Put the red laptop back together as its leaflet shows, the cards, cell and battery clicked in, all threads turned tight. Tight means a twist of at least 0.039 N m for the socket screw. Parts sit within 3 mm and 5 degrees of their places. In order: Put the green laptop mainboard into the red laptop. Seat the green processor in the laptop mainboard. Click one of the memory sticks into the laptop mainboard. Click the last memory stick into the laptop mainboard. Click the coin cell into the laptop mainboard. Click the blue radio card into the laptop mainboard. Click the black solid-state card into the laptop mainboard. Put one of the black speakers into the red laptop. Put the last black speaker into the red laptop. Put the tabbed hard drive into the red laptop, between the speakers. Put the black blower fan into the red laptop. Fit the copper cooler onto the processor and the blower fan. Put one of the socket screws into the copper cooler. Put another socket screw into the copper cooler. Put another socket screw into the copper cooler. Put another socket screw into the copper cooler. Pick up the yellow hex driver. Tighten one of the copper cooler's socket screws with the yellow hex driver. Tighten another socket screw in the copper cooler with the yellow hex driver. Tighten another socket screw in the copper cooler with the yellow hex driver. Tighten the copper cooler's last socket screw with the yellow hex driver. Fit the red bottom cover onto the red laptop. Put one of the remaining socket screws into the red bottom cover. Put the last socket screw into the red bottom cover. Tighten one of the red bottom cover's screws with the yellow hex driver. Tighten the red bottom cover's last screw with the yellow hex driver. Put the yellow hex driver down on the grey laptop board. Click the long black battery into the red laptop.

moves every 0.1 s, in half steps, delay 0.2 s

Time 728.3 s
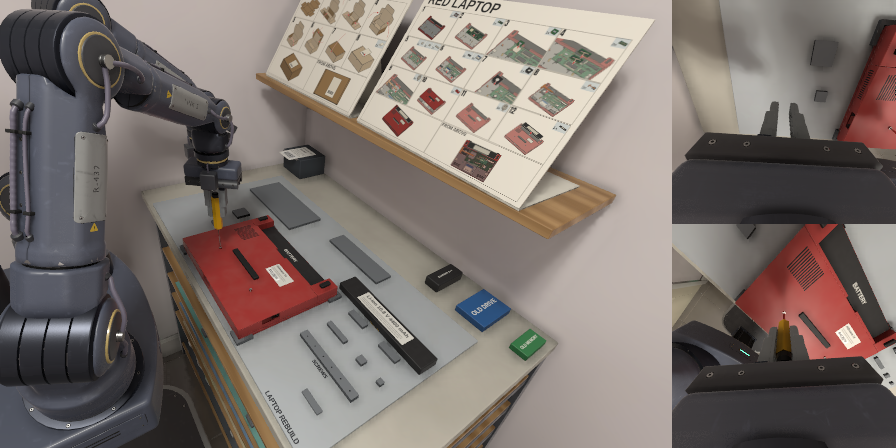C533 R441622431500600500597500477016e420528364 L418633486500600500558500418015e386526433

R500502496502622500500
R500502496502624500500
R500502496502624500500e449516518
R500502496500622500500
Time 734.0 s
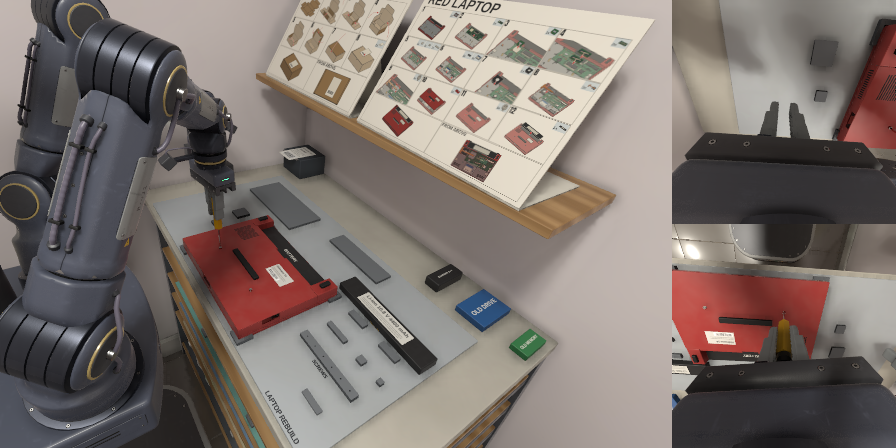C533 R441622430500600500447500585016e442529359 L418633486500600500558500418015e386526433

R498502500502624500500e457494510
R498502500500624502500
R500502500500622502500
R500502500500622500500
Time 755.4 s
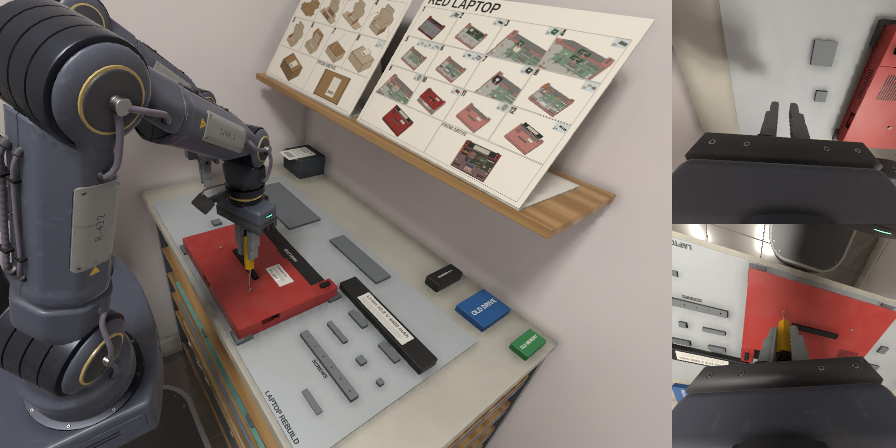C533 R466622395500600500415500553016e446524330 L418633486500600500558500418015e385527433

hold
hold
R498502498500548500500
R498502498500596500500
R496504498500620500500
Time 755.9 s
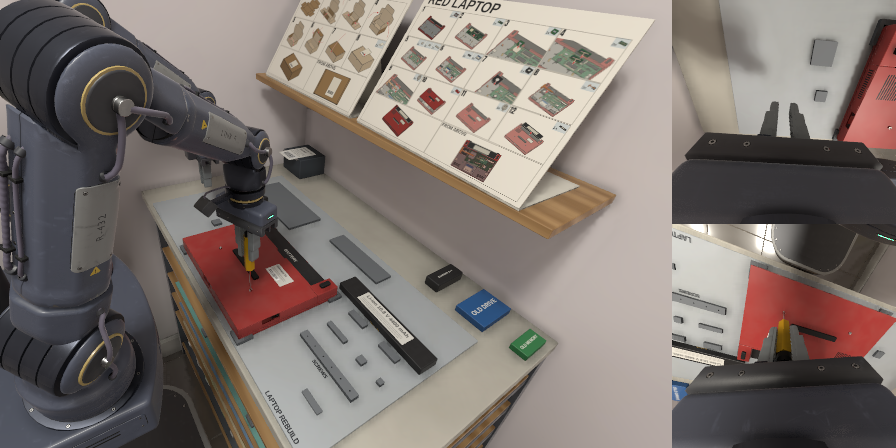C533 R466622395500600500416500554016e445523331 L418633486500600500558500418015e385527433

R498504500500622500500e481494516
R498502500500624500500
R498502500500624500500
R498502500500624500500
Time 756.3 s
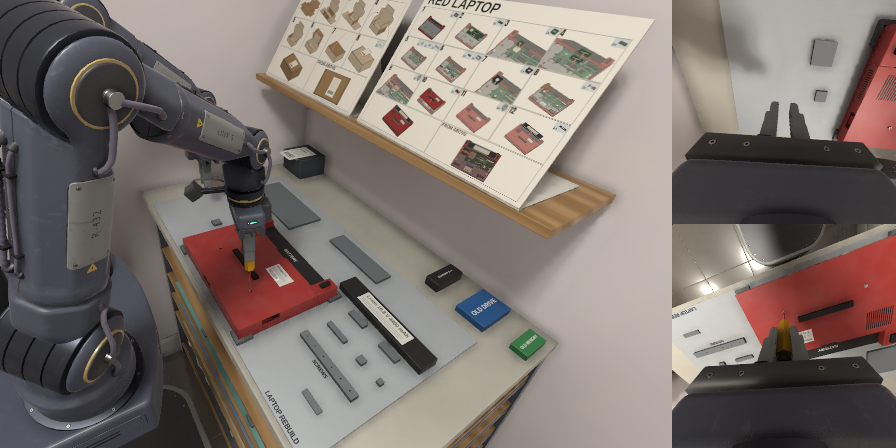C533 R466622395500600500483500598016e442522333 L418633486500600500558500418015e386526433

R500502500500620500500e479498518
R500502500500624502500
R500502498500624500500
R500502498500622500500e474496520
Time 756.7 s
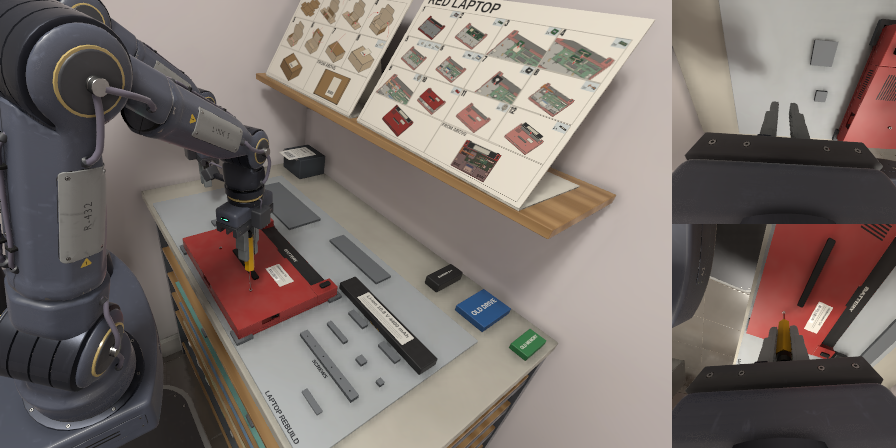C533 R466622396500600500564500577016e438522335 L418633486500600500558500418015e385527433

R500504498500620500500
R500504498500624500500
R500502498500624500500
R500504498500620502500e468500525
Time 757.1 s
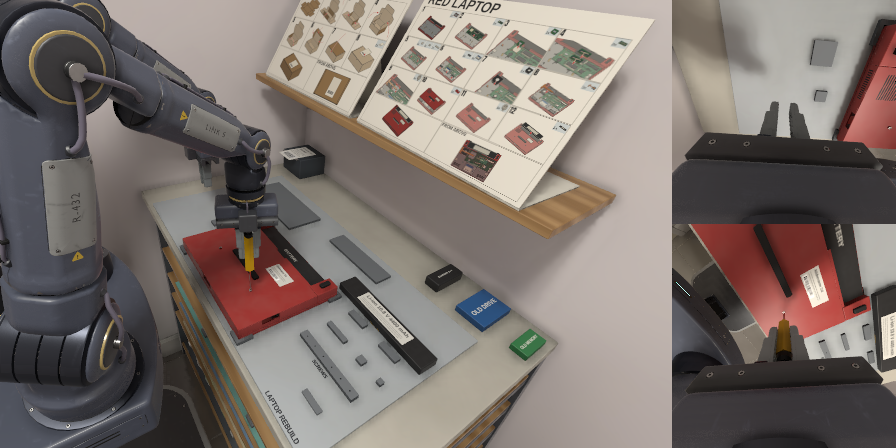C533 R466622396500600500600500501016e433521339 L418633486500600500558500419015e386526433

R500504496500622500500
R500504496500624500500
R500504496500624500500e457504534
R500504496500622500500
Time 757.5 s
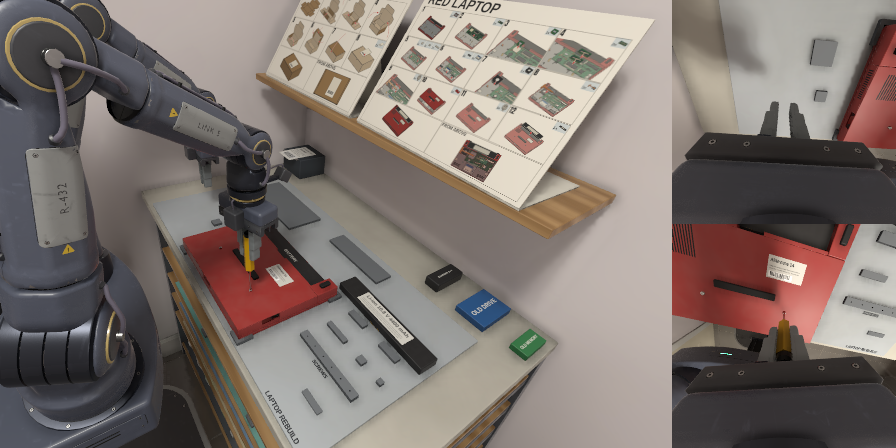C533 R466622396500600500566500425016e426521343 L418633486500600500558500418015e386527433

R498504496500624500500
R498504496500624500500e448512545
R498504494500622500500
R498502496500624500500
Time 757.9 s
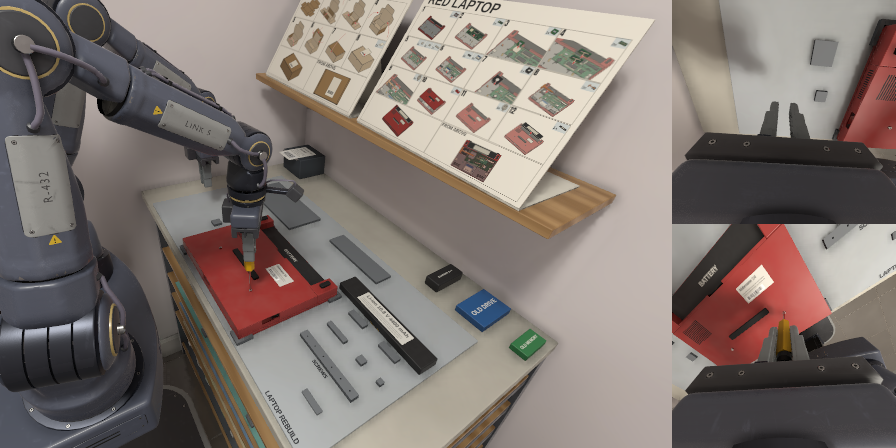C533 R467622395500600500486500401016e417523350 L418633486500600500558500418015e386527433

R498502496500624500500
R496502496498622500500
R496502496498622500500e443540561
R496502496498622500500
